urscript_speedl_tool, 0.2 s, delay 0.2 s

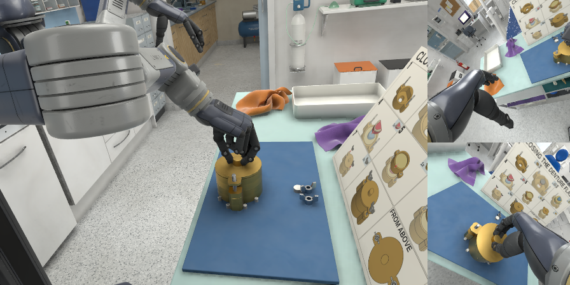R 12 342 558, 2 100 -1, 99 -2 -15, 13, tips 15 32 124, 23 60 125, 7 61 125, -10 43 56, -22 42 51. L -115 171 866, 0 100 0, -100 0 -7, 96, tips 15 12 123, 21 -106 124, 4 -106 125, -13 -107 122, -28 -104 102. Base. Camera 433, -5 47 88, 99 11 0

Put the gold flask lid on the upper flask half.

speedl(in_tool([-0.010, -0.006, 0.000, 0.00, 0.00, 0.00]), a=5) # right
rq_move(255) # right
set_thumb([0.000, 0.000, 0.000]) # right
set_index([0.000, 0.000, 0.000]) # right
set_middle([0.000, 0.000, 0.000]) # right
set_ring([0.000, 0.000, 0.000]) # right
set_little([0.000, 0.000, 0.000]) # right
speedl(in_tool([0.000, 0.000, 0.000, 0.00, 0.00, 0.00]), a=5) # left
rq_move(0) # left
set_thumb([0.000, 0.000, 0.000]) # left
set_index([0.000, 0.000, 0.000]) # left
set_middle([0.000, 0.000, 0.000]) # left
set_ring([0.000, 0.000, 0.000]) # left
set_little([0.000, 0.000, 0.000]) # left
set_base([0.000, 0.000, 0.00])
